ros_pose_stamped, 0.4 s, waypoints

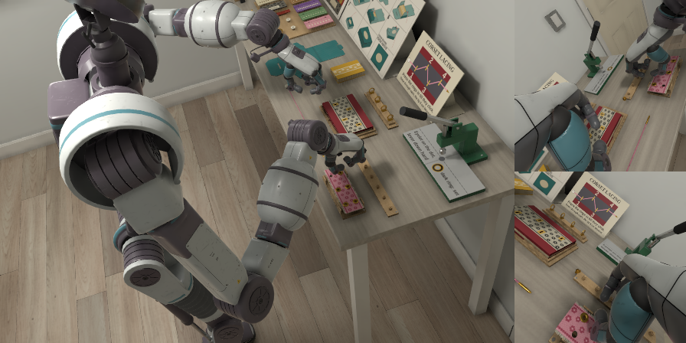R 544 49 56, 2 0 -100, 99 16 2, 5, tips 24 40 133, 26 77 135, 8 54 92. L 516 305 164, 1 0 -100, -82 57 0, 11, tips 24 -36 134, 26 -80 135, 9 -55 92. Base. Camera 189 -1028 1293, 6 69 -72, 95 -26 -17
right_pose: {position: {x: 0.5443, y: 0.0486, z: 0.0556}, orientation: {x: 0.646, y: 0.763, z: 0.004, w: 0.007}}
right_gripper: {position: 0.0052}
right_thumb: {thumb_x: 0.0242, thumb_y: 0.0399, thumb_z: 0.1334}
right_index: {index_x: 0.0263, index_y: 0.0770, index_z: 0.1352}
right_middle: {middle_x: 0.0083, middle_y: 0.0540, middle_z: 0.0923}
left_pose: {position: {x: 0.5165, y: 0.3051, z: 0.1641}, orientation: {x: -0.466, y: 0.885, z: 0.001, w: 0.004}}
left_gripper: {position: 0.0107}
left_thumb: {thumb_x: 0.0238, thumb_y: -0.0360, thumb_z: 0.1335}
left_index: {index_x: 0.0263, index_y: -0.0796, index_z: 0.1349}
left_middle: {middle_x: 0.0086, middle_y: -0.0546, middle_z: 0.0924}
base: {forward: 0.0000, left: 0.0000, turn_left: 0.000}

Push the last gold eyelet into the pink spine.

right_pose: {position: {x: 0.6055, y: 0.1175, z: 0.0485}, orientation: {x: 0.687, y: 0.726, z: 0.003, w: 0.006}}
right_gripper: {position: 0.0059}
right_thumb: {thumb_x: 0.0243, thumb_y: 0.0393, thumb_z: 0.1332}
right_index: {index_x: 0.0259, index_y: 0.0777, index_z: 0.1351}
right_middle: {middle_x: 0.0080, middle_y: 0.0542, middle_z: 0.0927}
left_pose: {position: {x: 0.5111, y: 0.3533, z: 0.1679}, orientation: {x: -0.425, y: 0.905, z: -0.002, w: 0.001}}
left_gripper: {position: 0.0109}
left_index: {index_x: 0.0262, index_y: -0.0796, index_z: 0.1348}
left_middle: {middle_x: 0.0086, middle_y: -0.0545, middle_z: 0.0922}
base: {forward: 0.0000, left: 0.0000, turn_left: -0.001}
